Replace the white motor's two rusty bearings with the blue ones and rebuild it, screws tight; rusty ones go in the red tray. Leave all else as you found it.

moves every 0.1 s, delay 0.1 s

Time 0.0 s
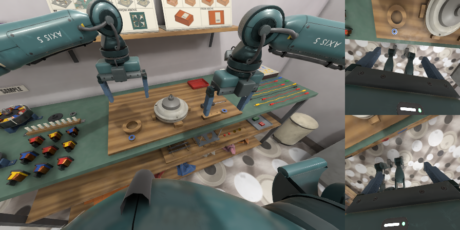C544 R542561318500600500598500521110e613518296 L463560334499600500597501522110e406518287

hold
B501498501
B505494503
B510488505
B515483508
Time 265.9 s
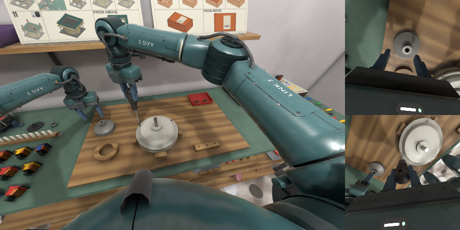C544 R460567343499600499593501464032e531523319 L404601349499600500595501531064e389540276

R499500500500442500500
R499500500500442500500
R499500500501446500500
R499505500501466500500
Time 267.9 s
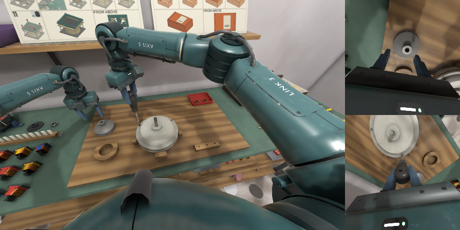C544 R460570343499600500449500414032e531521319 L404601349499600500595501531064e389540276

R499502499500558500500
R499502499500558500500
R499502500499559500500
R499502501499559500500
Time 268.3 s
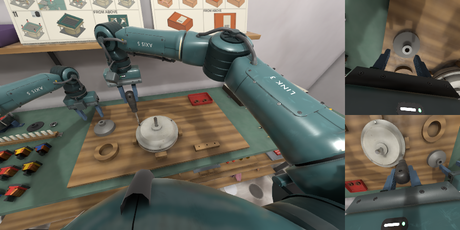C544 R459570343500600500402500482032e531520318 L404601349499600500595501531064e389540276

R499502501500559500500
R499502500500558500500
R500502501500554500500
R500502501500534500500
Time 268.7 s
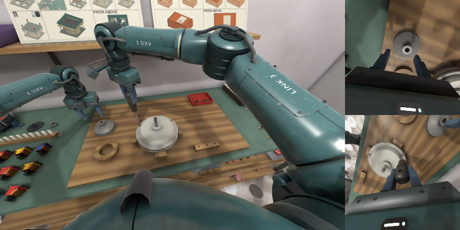C544 R459570343500600500422500563032e530519318 L404601349499600500595501531064e389540276

R500502500500513500500
R500502500500503500500
hold
R500501500
R500496500
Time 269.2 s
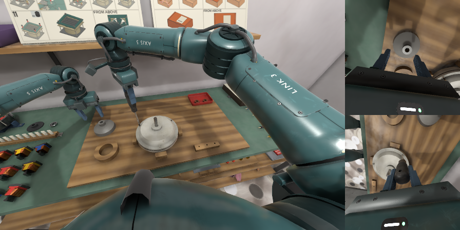C544 R459570343500600500436500577032e530518317 L404601349499600500595501531064e389540276

R500492500500496500500
R500492499500476500500
R500496499500455500500
R500499499500445500500
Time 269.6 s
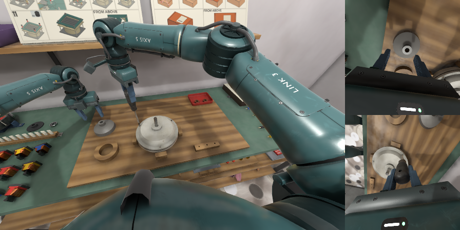C544 R459567343500600500426500567032e530517317 L404601349499600500595501531064e389540276

R501500500500443500500
R501500499500443500500
R501500499500443500500
R501500500500442500500
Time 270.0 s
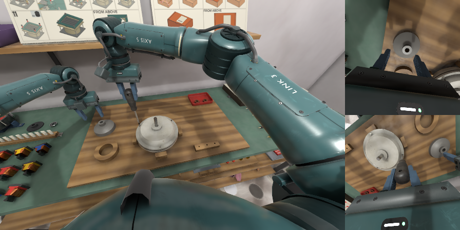C544 R459567343499600500400499491032e530519318 L404601349499600500595501531064e389540276

R501500500500442500500
R501500500500443500500
R501500500500443500500
R501500500500442500500
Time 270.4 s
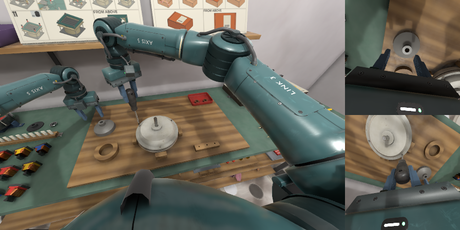C544 R460567343499600500442499419032e531520318 L404601349499600500595501531064e389540276

R501500501500442500500
R500499501500443500500
R500499501500442500500
R500500501500442500500
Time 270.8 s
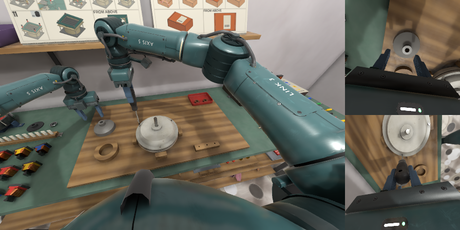C544 R460567343499600499523500403032e531522318 L404601349499600500595501531064e389540276

R500500501500443500500
R500500501500442500500
R499500501500443500500
R499500501500442500500
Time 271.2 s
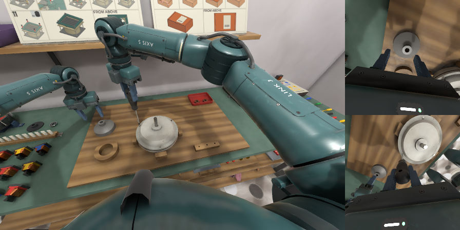C544 R460567343499600499589500454032e531523319 L404601349499600500595501531064e389540276

R499500501500442500500
R499500501500442500500
R499500500500446500500
R499505500500467500500
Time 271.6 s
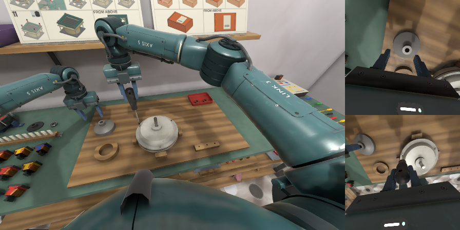C544 R459567344499600499593501538032e530524319 L404601349499600500595501531064e389540276

R500510500500492500500
R501508500500521500500
R501502500500545500500
R501502500500556500500
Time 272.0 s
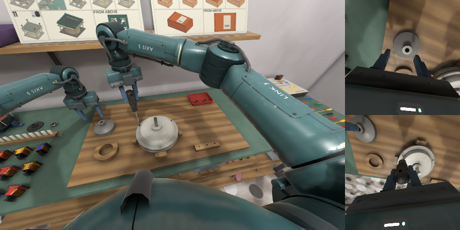C544 R459570344499600499586501552032e530525319 L404601349499600500595501531064e389540276

R501502499500558500500
R501502499500559500500
R501502499499559500500
R501502499499559500500
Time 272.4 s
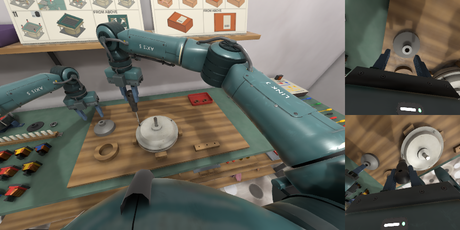C544 R460570343499600500596501472032e531524319 L404601349499600500595501531064e389540276

R501502499499558500500
R500502498499558500500
R500502498499558500500
R500502498499559500500
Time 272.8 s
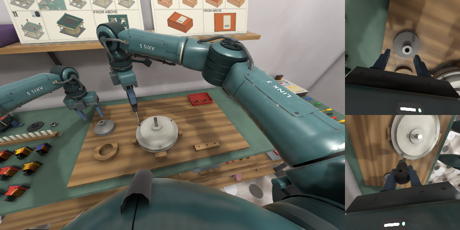C544 R460570343499600500542501409032e531524319 L404601349499600500595501531064e389540276

R499502499499558500500e499496499
R499502499499559500500
R499502499499559500500
R499502499499558500500
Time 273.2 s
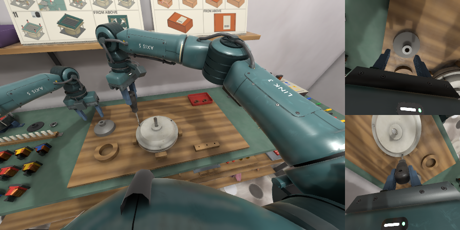C544 R460570343499600500458500409032e531522319 L404601349499600500595501531064e389540276

R499502499499558500500
R499502500499559501500
R499502500499559501500
R499502500499559500500
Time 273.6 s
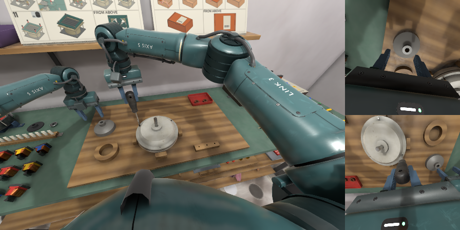C544 R459570343499600500404500472032e531521318 L404601349499600500595501531064e389540276

R499502500500559500500
R499502501500559500500
R500502501499555500500
R500502501499535500500
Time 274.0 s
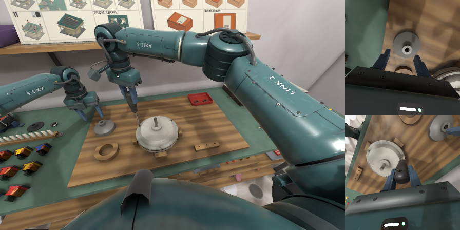C544 R459570343500600500416500554032e530520318 L404601349499600500595501531064e389540276

R500502500500513500500
hold
hold
R500496500
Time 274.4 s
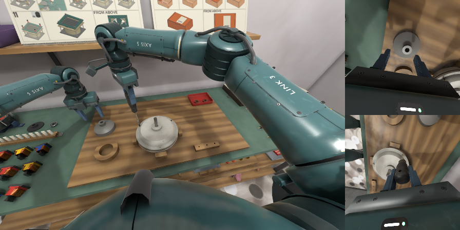C544 R459570343500600500436500577032e530519318 L404601349499600500595501531064e389540276

R500492500500497500500
R500492500500477500500
R500496499500455500500
R500499499500445500500
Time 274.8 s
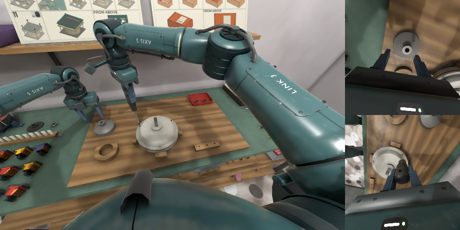C544 R459568343499600500426500567032e530518317 L404601349499600500595501531064e389540276

R500500499500443500500
R501500499500442500500
R501500499500443500500
R501500500500443500500
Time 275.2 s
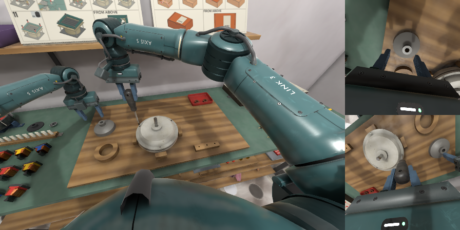C544 R459568343499600500401499490032e530520318 L404601349499600500595501531064e389540276

R501500500500443500500
R501500500500442500500
R501500500500443500500
R501499501500443500500
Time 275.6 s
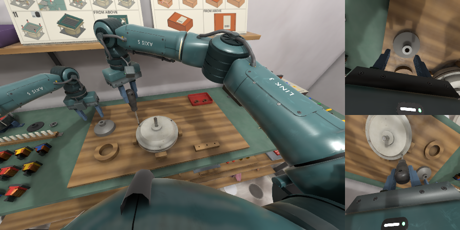C544 R459568342499600499442499418032e531521318 L404601349499600500595501531064e389540276

R501500501500442500500
R501500501500442500500
R500500501500442500500
R500499501500443500500
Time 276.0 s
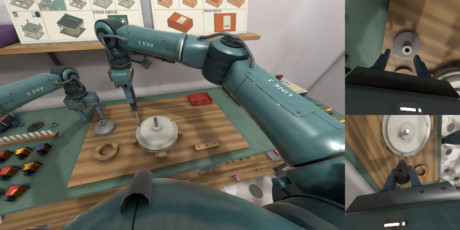C544 R460568343499600499524500403032e531523319 L404601349499600500595501531064e389540276

R500500501500443500500
R500500501500442500500
R499500501500442500500
R499500501500442500500
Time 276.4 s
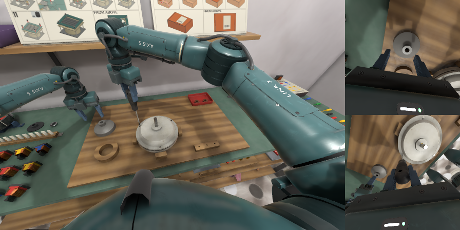C544 R460568343499600499589500454032e531524319 L404601349499600500595501531064e389540276

R499500501500442500500
R499499501500443500500
R499500500500447500500
R499506500500466500500
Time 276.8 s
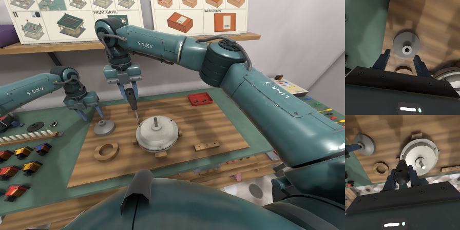C544 R459568344499600499593501537032e530524319 L404601349499600500595501531064e389540276

R500510500500491500500
R501507500500520500500
R501502500500543500500
R501502499500553500500
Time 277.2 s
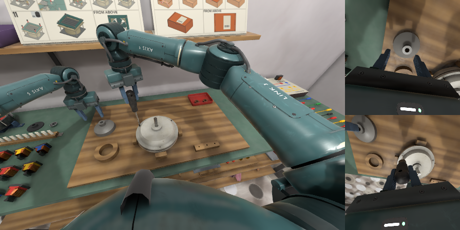C544 R459570344499600499585501552032e530526319 L404601349499600500595501531064e389540276

R501502499500555500500
R501502499500556500500
R501502499499555500500
R501502499499555500500
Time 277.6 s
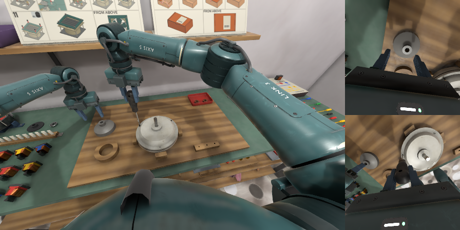C544 R460570343499600500597501476031e531525319 L404601349499600500595501531064e389540276

R501502499499555500500
R500502499499556500500
R500502498499556500500
R500502498499555500500
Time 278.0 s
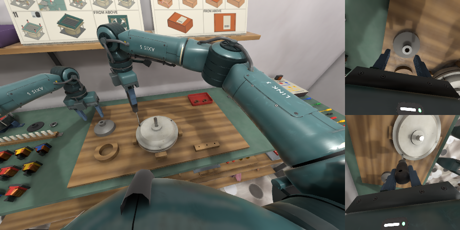C544 R460570343499600500549501413031e531524319 L404601349499600500595501531064e389540276

R500502498499555500500
R499502499499555500500
R499502499499555500500e500494498
R499502499499555500500
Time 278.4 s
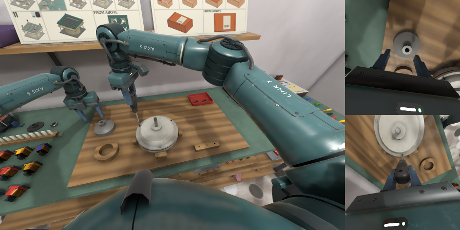C544 R460570343499600500470500405031e531524319 L404601349499600500595501531064e389540276

R499502499499556500500
R499502499499555500500
R499502500499551500500
R499502500499534500500
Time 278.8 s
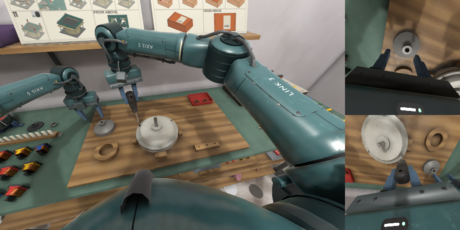C544 R459570343499600500411500455031e531521318 L404601349499600500595501531064e389540276

hold
R500502500500504500500
hold
hold
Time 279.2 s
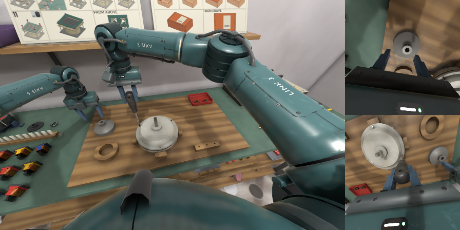C544 R459570343500600500401500483031e531521318 L404601349499600500595501531064e389540276

R500502501500519500500
R499502501500538500500
R499502501500546500500
R500502501500547500500
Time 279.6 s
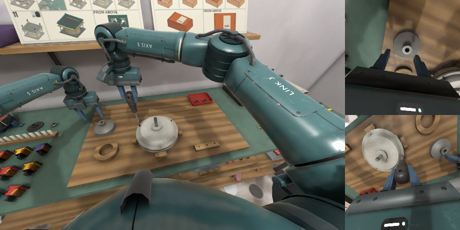C544 R459570343499600500400499509031e530520318 L404601349499600500595501531064e389540276

R500502502500547500500
R501502502500545500500
R501502501500530500500
hold
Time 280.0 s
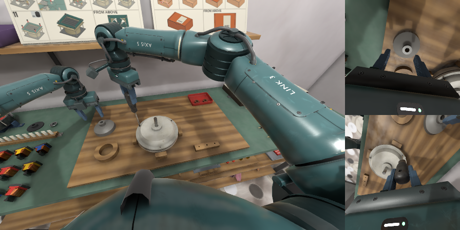C544 R459570343499600500426499567032e530519318 L404601349499600500595501531064e389540276

hold
hold
R500502501499496499500
R500502500499490499500
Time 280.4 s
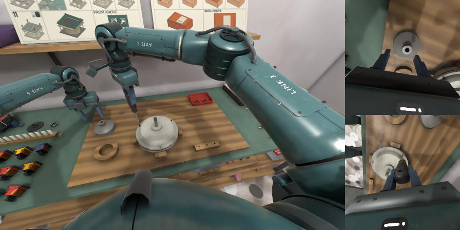C544 R459570343499600500431499573032e531519318 L404601349499600500595501531064e389540276

R500501500500491500500
R500499500
R500495500
R500490499500497500500
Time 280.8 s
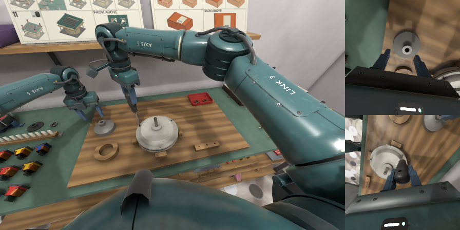C544 R459570343499600500425500566032e530519318 L404601349499600500595501531064e389540276

R500484499500482500500
R500482500500465500500
R502482498500453500500
R505484495500447500500
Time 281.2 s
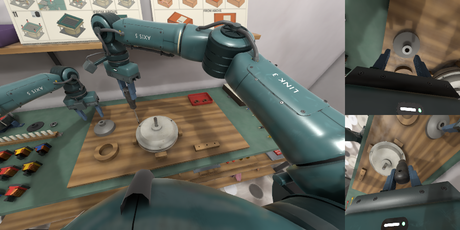C544 R459564343499600499410500543032e530517317 L404601349499600500595501531064e389540276

R509490491501443500500
R512497487501443500500
R514500486500443500500
R514500486499443499500
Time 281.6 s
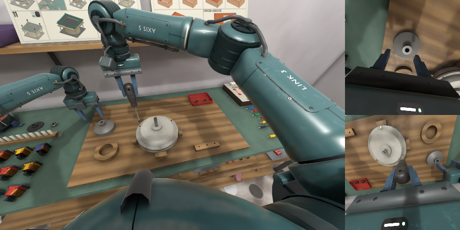C544 R462560339499600500407499463032e535516318 L404601349499600500595501531064e389540276

R514500486500443499500
R513500485500443500500
R514500486500442500500
R514500486500443500500
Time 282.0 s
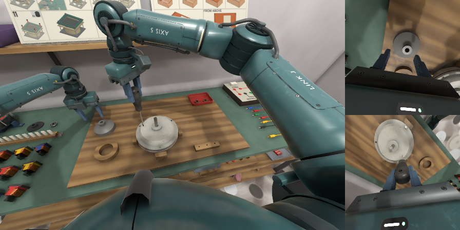C544 R468560333499600500466500406032e542518321 L404601349499600500595501531064e389540276

R514500486500443499500
R513500486499443499500
R513500486499443499500
R514500487500443500500e515495500
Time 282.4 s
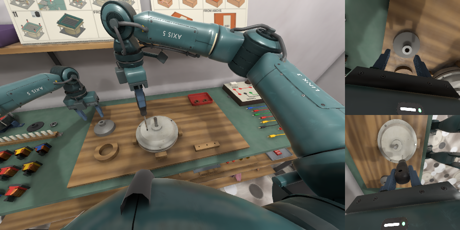C544 R474560327499600500550500413032e549520322 L404601349499600500595501531064e389540276

R513500486500442500500e515495500
R513499486500442500500e513502501
R513500486500443499500e512500500
R513501487500444499500e513496499
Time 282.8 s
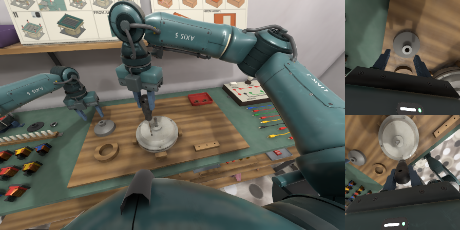C544 R480560321499600500598501481032e555520323 L404601349499600500595501531064e389540276

R513500486500443500500e512500500
R512501487500444500500e510506501
R509505491500450499500e506508501
R505508495500458499500
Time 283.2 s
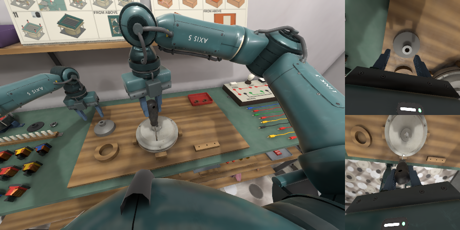C544 R486560315499600500580501561032e560521323 L404601349499600500595501531064e389540276

R502506498500476500500
R500502499500492500500
R500499500500499500500
hold
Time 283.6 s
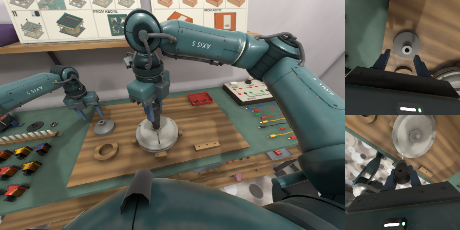C544 R487562314499600500550501587032e561523323 L404601349499600500595501531064e389540276

R500500500500500500500
hold
hold
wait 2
R499505500
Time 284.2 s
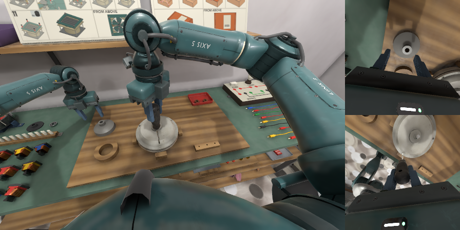C544 R487562314499600500550501587032e561523323 L404601349499600500595501531064e389540276

R499511500
R500513500
R500512501
R500511500
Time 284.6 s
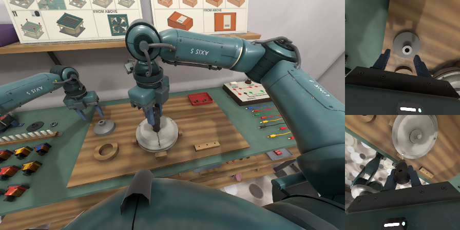C544 R487567314499600500550501587032e561525323 L404601349499600500595501531064e389540276

R500509500
R500505500
R499504500
hold
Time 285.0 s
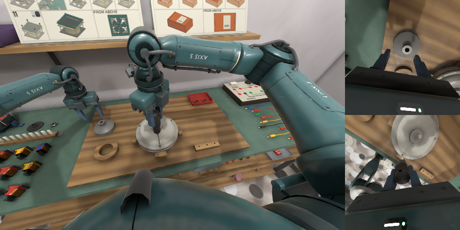C544 R487569314500600500550500587032e561526324 L404601349499600500595501531064e389540276

hold
R501504500500523501500
R502503501500547501500
R502503501499557501500
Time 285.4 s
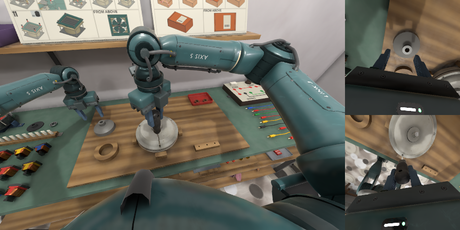C544 R487569314500600500568500573032e561526323 L404601349499600500595501531064e389540276

R501503501499558500500e503493499
R501503500500558500500
R501503499500558500500
R501503499499558500500
